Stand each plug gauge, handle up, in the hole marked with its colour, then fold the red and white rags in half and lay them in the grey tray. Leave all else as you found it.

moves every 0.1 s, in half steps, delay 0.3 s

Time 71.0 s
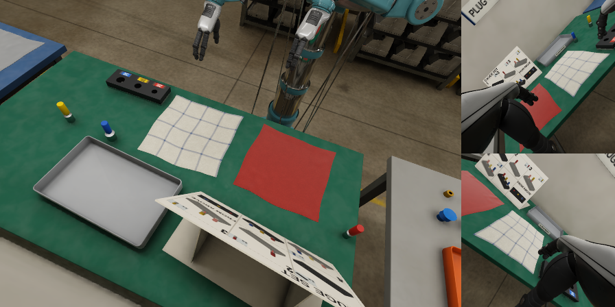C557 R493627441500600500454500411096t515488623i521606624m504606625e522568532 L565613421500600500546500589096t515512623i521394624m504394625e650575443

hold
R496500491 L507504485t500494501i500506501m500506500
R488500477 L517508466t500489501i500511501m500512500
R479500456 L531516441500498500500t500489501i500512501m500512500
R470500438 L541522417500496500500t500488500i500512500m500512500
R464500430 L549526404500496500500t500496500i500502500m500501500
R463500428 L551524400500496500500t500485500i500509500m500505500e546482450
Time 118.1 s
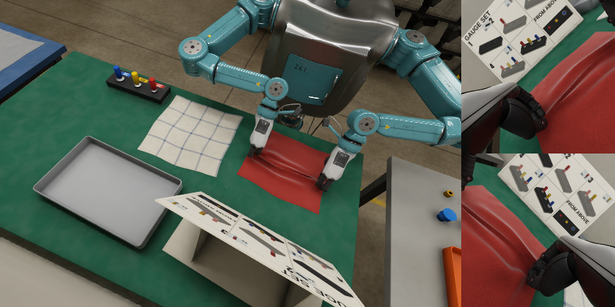C557 R539666360499600500459500409000t515534623i521544623m505552624e484619416 L591666337500600500541500591001t516458622i520442624m504441624e675609353

R502468499 L500468500i500502499
R500482500 L500482500t500497500m500502500
Ri499499499 Lt500497499i500503499
hold
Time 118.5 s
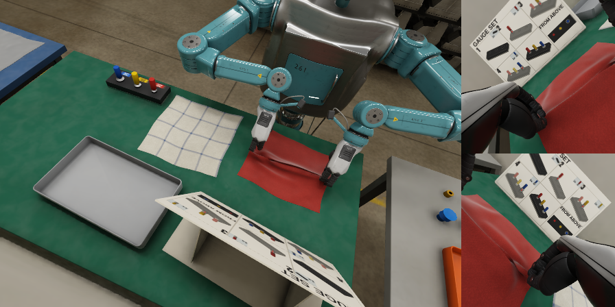C557 R539657360499600500459499409000t515535623i521544624m504550624e484614415 L591657337500600499541500591000t516457622i520442624m504442624e675604353

Rt500499500i499503501m500502501 Lt500496499
Li500503499
R501500502t500499501i501511501m500508501 Lm500501500
R507500507t500494501i501516501m500513501 Li500504499m500502499
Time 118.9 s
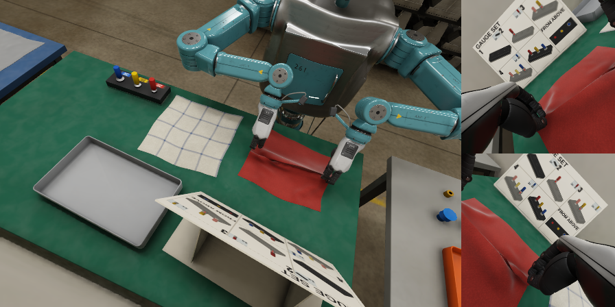C557 R539655360499600500459499409000t515536623i521546624m504550624e484613414 L591655337500600500542500591000t516457622i521443624m504443624e675603353

R515498511t500489501i500519501m500516500
R518498514t500484500i500519500m500517500
R517498513t500483500i500519500m500518500
R510500507t500482500i500518500m500518500
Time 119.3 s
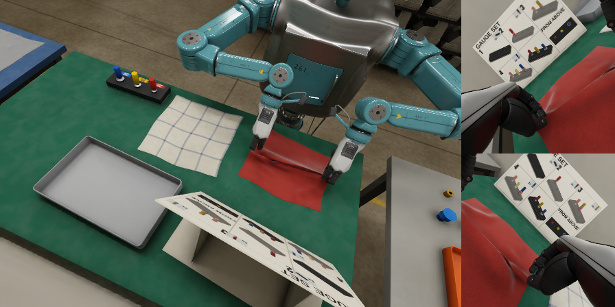C557 R540655360499600500459499409008t515534624i521556625m504558625e484613414 L591655337500600500541500591000t516457623i521443624m504444624e675603353

R504500502t500488500
hold
hold
hold
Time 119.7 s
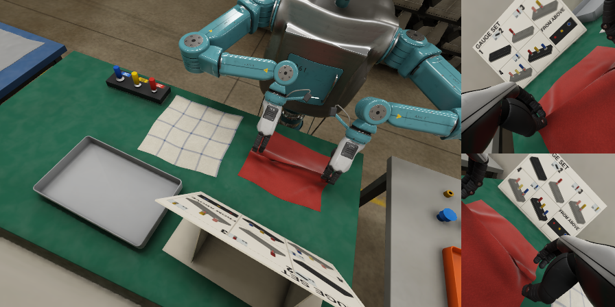C557 R543654363499600500459499409046t515517624i521577626m504577625e485613413 L591655337500600500541500591000t516457623i521443624m504445624e675603353

hold
hold
R500520500
R500538500
R500550500
